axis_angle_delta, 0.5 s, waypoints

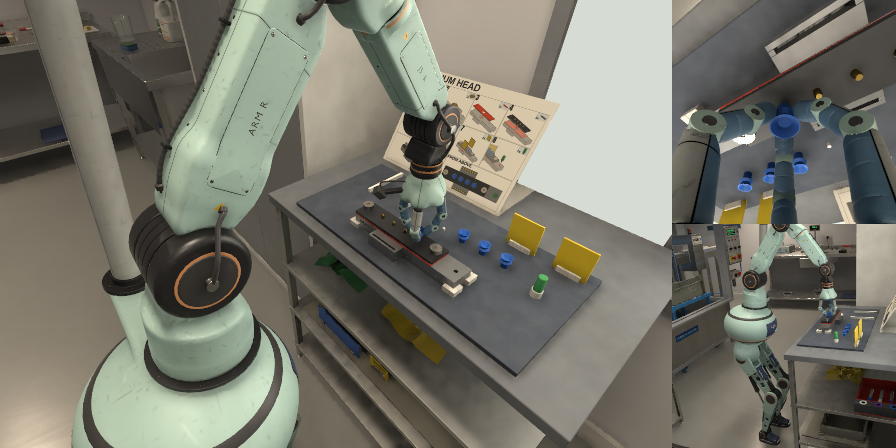R 432 -6 81, 2 -1 -100, 87 50 2, 18, tips 0 -17 145, 16 9 146, -15 9 145. Base. Camera -92 -391 597, 48 62 -62, 78 -62 -2

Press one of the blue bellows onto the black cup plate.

position: 0.0 0.0 -0.6; gripper: 0.4; thumb: 0.0 1.8 -1.0; index: -2.4 -1.5 -1.7; middle: 2.5 -1.3 -1.7
